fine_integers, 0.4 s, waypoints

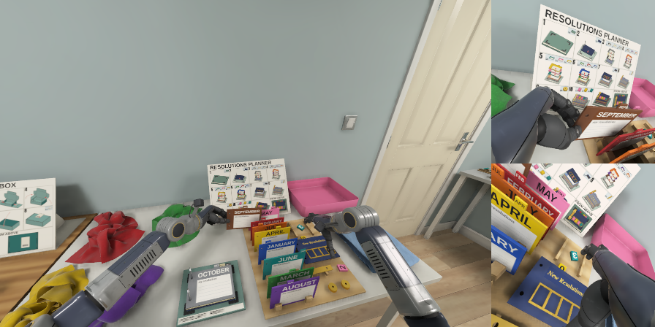R 523 -397 75, 0 0 -100, 100 0 0, 96, tips 15 -36 106, 21 130 107, 4 130 108, -12 131 105, -30 123 86. L 658 -54 121, 1 -83 -56, -100 -1 0, 0, tips 15 -40 124, 24 -54 125, 7 -54 125, -10 -41 57, -21 -40 52. Base. Head -12 24. Camera 124 -20 615, 89 -19 -41, -21 -98 0
52256,-39684,7534,-22194,-22179,-21,9600,1509,-3626,10645,2094,12971,10676,375,13005,10825,-1217,13076,10491,-2994,12283,8606,65757,-5419,12104,16380,-16261,8729,0,1492,-3988,12357,2408,-5391,12517,651,-5383,12485,-979,-4115,5684,-2122,-3959,5218,0,0,0,-2101,4198

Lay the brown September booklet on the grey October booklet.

52248,-39661,7546,-22199,-22180,-21,9600,1494,-3667,10627,2087,12975,10669,367,13023,10816,-1210,13093,10479,-3047,12497,8276,63373,1182,14173,16709,-15082,7064,0,1592,-5488,11856,2230,-4681,12220,525,-4717,12160,-1026,-4230,5591,-2153,-4134,5067,1,-3,0,-2101,4182
